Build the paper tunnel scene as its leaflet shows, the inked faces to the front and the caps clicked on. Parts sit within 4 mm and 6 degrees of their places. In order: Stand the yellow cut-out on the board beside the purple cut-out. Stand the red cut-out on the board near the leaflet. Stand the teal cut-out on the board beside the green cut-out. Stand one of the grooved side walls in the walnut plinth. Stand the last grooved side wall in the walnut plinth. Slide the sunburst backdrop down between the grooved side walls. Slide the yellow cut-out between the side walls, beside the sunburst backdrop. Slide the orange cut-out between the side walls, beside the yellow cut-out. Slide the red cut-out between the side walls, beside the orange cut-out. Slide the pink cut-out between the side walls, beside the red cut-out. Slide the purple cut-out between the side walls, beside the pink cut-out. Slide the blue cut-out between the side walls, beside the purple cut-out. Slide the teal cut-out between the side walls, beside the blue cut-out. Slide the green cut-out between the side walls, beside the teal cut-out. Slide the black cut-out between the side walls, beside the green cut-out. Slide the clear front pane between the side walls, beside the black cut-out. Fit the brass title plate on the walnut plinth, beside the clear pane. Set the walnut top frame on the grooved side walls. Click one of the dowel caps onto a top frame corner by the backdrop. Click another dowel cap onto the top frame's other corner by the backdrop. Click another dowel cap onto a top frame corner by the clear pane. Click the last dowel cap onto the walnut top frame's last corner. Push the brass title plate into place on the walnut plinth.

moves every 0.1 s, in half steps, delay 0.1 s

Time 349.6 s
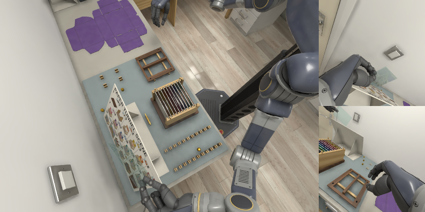C571 R496646416492592463424470442017t515531624i523563625m506563625r490540567l479539560e582651463 L486612238432526568562472573000t514460624i522449625m509448623r490457556l478459551e579655250

R482450398502522489500 L498452604495526509500e476490500
R480448390502524487500 L497466608494528509500e477498506
R482446387502526487500 L497482610494528509500e476506512
R482446389502526487500 L498500612494528509500e480516522
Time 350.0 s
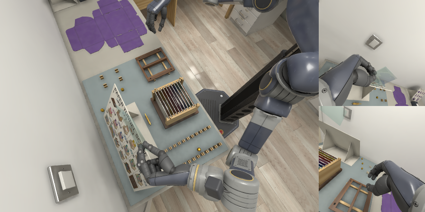C571 R492635394495594466413479455017t515531624i523563625m506563625r490540567l479539560e569642462 L485603261445526579577480560000t514460624i522449625m508448623r490457556l478459551e574652250

R482446389502524487500 L498516612495528509500e483526529
R480446390502524487500 L497530608495528509500e488532537
R480446390500524488500 L498542604495526509500
R481446392500526488500 L497554600493524507500
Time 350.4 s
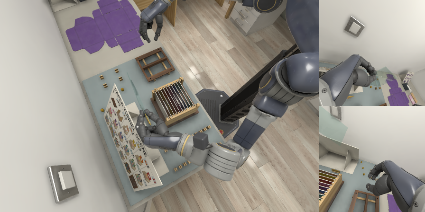C571 R487624370498595468405488471017t515531624i523563625m506563625r490540567l479539560e550625451 L485608286460526588589487544000t514460624i522449625m508448623r490457556l478459551e571658256

R483452395502524487500 L498562594493524507500
R487468403502520489500 L498570590495522507500t505468483i498512494m497513493
R490492423501516492500e476460423 L499574584497520507500
R496520454 L500570579497518507500m499511494
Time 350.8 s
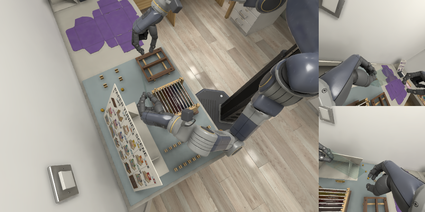C571 R483615347502595469401498487017t515531624i523563625m506563625r490540567l479539560e538610430 L484623306474528593596493528000t514460624i523449625m504448623r490457556l478459551e572667267

R501534482 L500560569495516505500m503507497
R504522497 L499546553496512503500e512514522
R504506501 L500528535498508502500t504468483m499512494
L502512514
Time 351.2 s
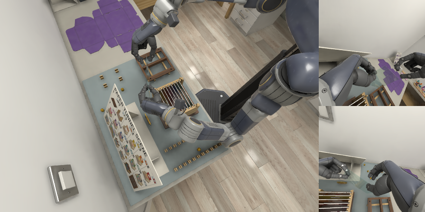C571 R482620343502595469401498489017t515531624i523563625m506563625r490540567l479539560e537611425 L484635319484529594598497518000t515459623i523448625m506447624r490457556l478459551e576673276

hold
Li497513495m497514493
hold
hold
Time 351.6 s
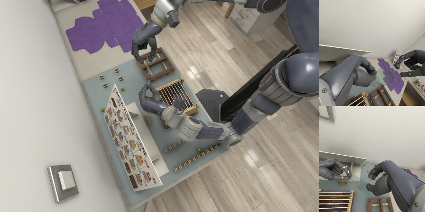C571 R483620342502595469401498489017t515531624i523563625m506563625r490540567l479539560e537611425 L484636320484529594598497517000t515459624i524448626m507448624r490457556l478459551e577674277

hold
R503498506
R503498508
hold
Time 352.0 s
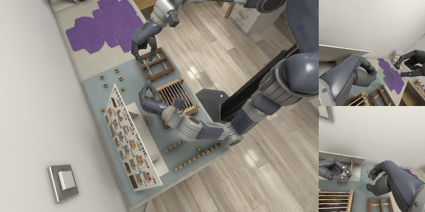C571 R483620343502595469401498489017t515531624i523563625m506563625r490540567l479539560e537611425 L484636320484529594598497517000t515459624i524448626m507448624r490457556l478459551e577674277

hold
hold
R503516495501506492500
R502532487500512486500
R501536486
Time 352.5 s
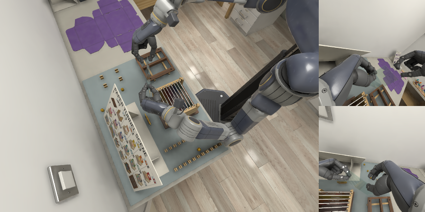C571 R483622343503595469400501491017t515531624i523563625m506563625r490540567l479539560e537611424 L484636320484529594598497517000t515459624i524448626m507448624r490457556l478459551e577674277

R504532489500504498500
R504518497
R504504501
hold
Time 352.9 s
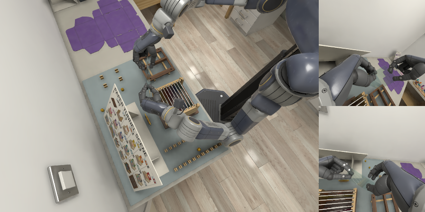C571 R483628340506595469400505495017t515531624i523563625m506563625r490540567l479539560e536614422 L484636320484529594598497517000t515459624i524448626m507448624r490457556l478459551e577674277

hold
Rt500505500i500496500m500496500
Ri500495500m500495500
Rt500505500i500495500m500495500
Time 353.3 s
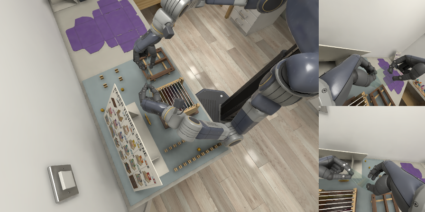C571 R483628340506595469400505495013t515533625i523561626m506561625r490540567l479539560e536614422 L484636320484529594598497517000t515459624i524448626m507448624r490457556l478459551e577674277

Rt500505500i500495500m500495500
Rt500505500i500495500m500495500
Rt500505500i500494500m500495500
Rt500505500i500495500m500495500
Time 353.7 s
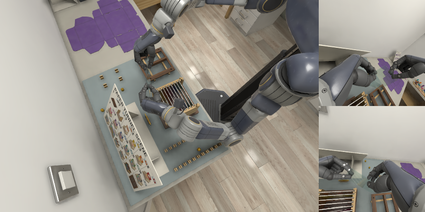C571 R483628340506595469400505495001t515539625i523555626m506555626r490540567l479539560e536614422 L484636320484529594598497517000t515459624i524448626m507448624r490457556l478459551e577674277

Rt501512495i499495497m500495497r500500498l500501499
Rt503524488i497490494m499490493r500500497l501500497
Rt504533482i496485492m498486491r500500497l501500497
Rt504530484r500500497l501500497
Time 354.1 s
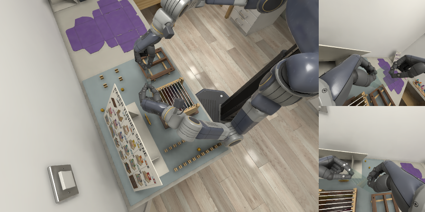C571 R483628340506595469400505495000t515542624i523553625m507553625r490540564l479539558e536614422 L484636320484529594598497517000t515459624i524448626m507448624r490457556l478459551e577674277

Rr500500497l501500497 Lt503476489i498510496m498510495
Rr500500497 Lt501492497i499503499m499503498
Rm496486492r500500497l500500498 L504496497t500501500i500499500m501499500
L506490479t500502500i500498500m501498500
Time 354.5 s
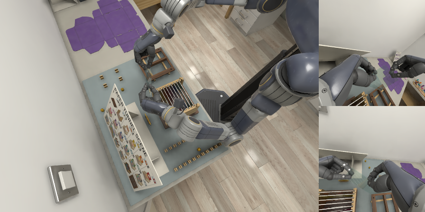C571 R483628340506595469400505495000t516542624i521553625m509553624r490540561l480539555e537614422 L484636320484529594598497517000t515460624i524448626m506448624r490457556l478459551e577674277

Rr500501497l500501498 L513486457498500502500t500502500i500497500m501497500
L527494446494498511500t500503500i500496500m500496500
L544508450488498522500t500510500i499488499m500490500r500502504l500501502
Rr500501499l500501499 L566528458478496538500t500508500i500490499r500501504l500502505
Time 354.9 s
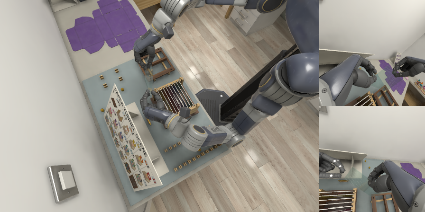C571 R483628340506595469400505495000t515542623i521554625m505553625r490540558l479540552e536614422 L488635310482531593598504518006t515464624i524443626m507443624r490457556l478459551e579674276

R508498501 L585544465471496552500m500494501r500502507l500501504
R532498496505494503500 L592550469468494559500t500502500
R561500487511486506500t504529485i499484492r499501499l500501499e501496506 L592554469466494559500r500500503l501500502
R590502478516480509500e500492500 L594556469464494559500m499499500r500500502
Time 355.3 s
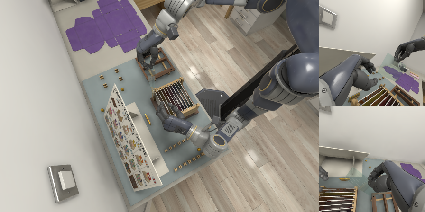C571 R487628339505596471400503492000t515542623i521554625m505553625r490541557l479541552e537614422 L505645302463540584588544518021t515471624i524434625m507435625r490460563l478460556e594681298

R611502472518474511500e499488494 L594556467466494559500i500501500r500500502l500500502
R623502470521472513500i496486494r500501499e496486487 L588554468467496557500r500500502l500500502e504494566
R625502470521472513500e493480475 L580550471469498552500e502502532
R619502471520472511500e494478465 L563540477477498541500e500502512
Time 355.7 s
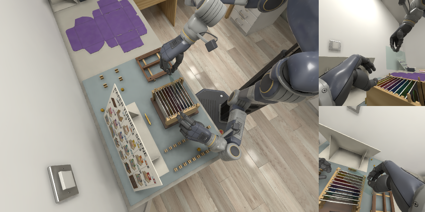C571 R511629334500599486404497474000t515542623i522554625m505553625r490542556l478542551e536612421 L523657294442539571560580506021t515471624i524435625m506435625r490460566l478460559e598679322

R607504473518474511500i498483492e497478458 L544528484485498527500l501501501
R578516482514480508500e498490468 L523514494492500514500
R545526492509488503500 L508504499497502505500
R520518498i502481491m500488493
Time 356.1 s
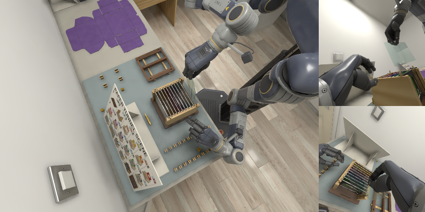C571 R530632329495600497410494458000t514542623i517554625m505551624r490543556l478542551e535608414 L530661290434534567545589499021t515471624i524435625m506434625r490460566l479461560e598679324

R506508501
Rt502529485i500482492
Ri495488495m496485491
Ri497487494
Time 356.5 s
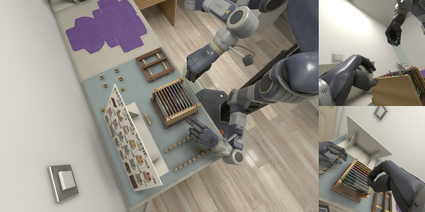C571 R531634329495600498410495457000t515542623i520553625m509553625r490543556l478542551e535609413 L530662291434535567545589498021t515471624i524435625m506434625r490460566l479461560e598679324

Ri500484492
hold
R502498500i497486494
hold
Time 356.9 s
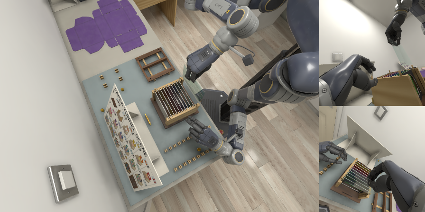C571 R531634329495600498410495457000t515542624i524552625m507553625r490543556l478542551e535609413 L530662291434535567545589498021t515471624i524435625m506434625r490460566l479461560e598679324

hold
hold
R505502503499504506500
R507508505496508513500
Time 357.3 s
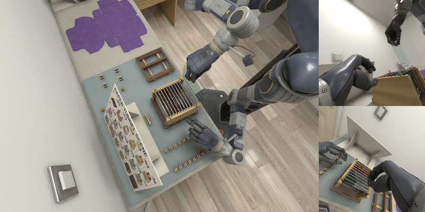C571 R531634329495600498410494457000t515542623i524553625m507553625r490543556l478542551e535609413 L530662291434535567545589498021t515471624i524435625m506434625r490460566l479461560e598679324

R507516505496506511500 L502498502
R507520503
R504514501
hold
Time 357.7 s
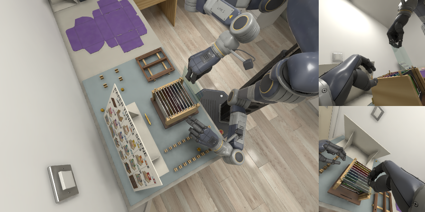C571 R532637329489599496409488460000t515542623i524553625m507553625r490543556l478542551e535610413 L530662291434535567545589498021t515471624i524435625m506434625r490460566l479461560e598679324

hold
hold
R500506502
R501516504t503529485m497484491
R503520504
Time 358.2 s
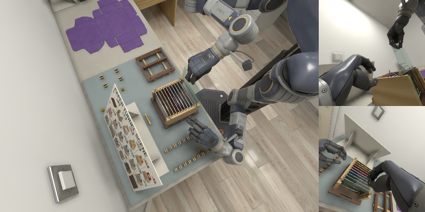C571 R532639329489599496409488460000t515542623i524553625m507553625r490543556l478542551e535611413 L530662291434535567545589498021t515471624i524435625m506434625r490460566l479461560e598679324

R502520502
R502520500e499506508
R502518502
R502510502
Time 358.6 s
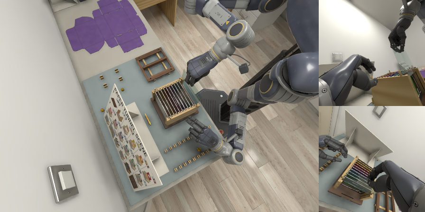C571 R531644329489599496409488460000t516542624i524553625m509553625r490543556l478542551e536614414 L530662291434535567545589498021t515471624i524435625m506434625r490460566l479461560e598679324

hold
hold
R502518502t503529485m496483490
R502540502
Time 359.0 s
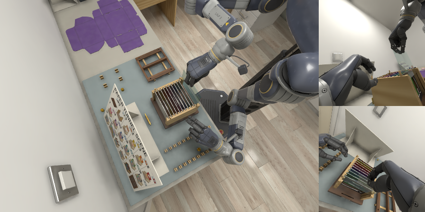C571 R531645329489599496409488460000t516542624i524553625m508553625r490543556l478542551e536614414 L530662291434535567545589498021t515471624i524435625m506434625r490460566l479461560e598679324

R502552502
R503552504
R503550504500500502500e504518509
R502546502
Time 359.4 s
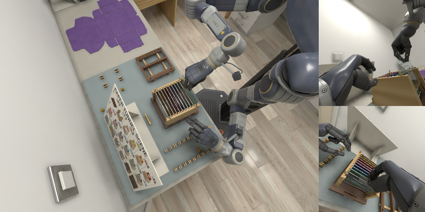C571 R531656329489599496409488460000t516542624i524553625m507553625r490543556l478542551e537620416 L530662291434535567545589498021t515471624i524435625m506434625r490460566l479461560e598679324

R502536502
R502528502
R502514502
hold
